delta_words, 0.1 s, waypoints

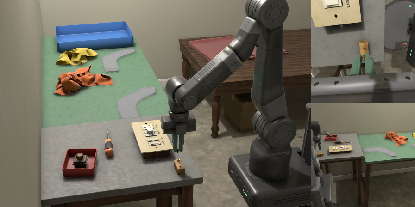R 70 871 1367, 0 100 0, 98 1 20, 8. Base. Camera 960, 0 45 89, 100 1 0

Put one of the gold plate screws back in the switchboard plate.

R left 42 down 3 away 100 ccw 1 close 8 B500500500
